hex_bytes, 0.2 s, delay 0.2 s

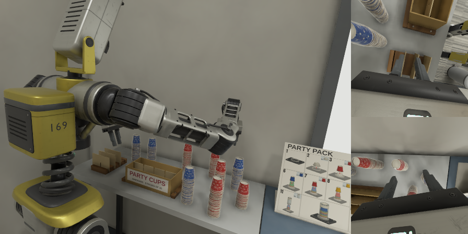R 272 332 1004, 7 92 40, 98 0 -18, 69. L -287 413 1105, 30 94 -15, -43 0 -90, 30. Base. Camera 555, 2 22 98, 100 -7 0

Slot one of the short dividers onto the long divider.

8008008008008008005EC7207E47AE800800800BB1800800800
